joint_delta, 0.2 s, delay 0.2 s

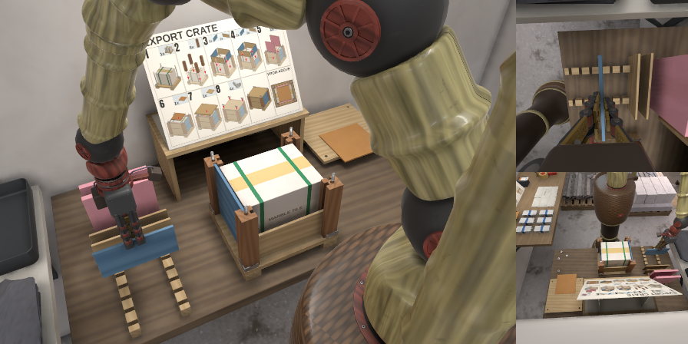R joints -16 35 39 77 0 28 -58, 610 169 185, 1 0 -100, 96 -28 1, 7. Torso joints 409. Base. Camera -40 346 917, 57 -48 -67, -67 -75 -3

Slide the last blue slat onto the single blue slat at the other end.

R542379484579507559541499 B500500500
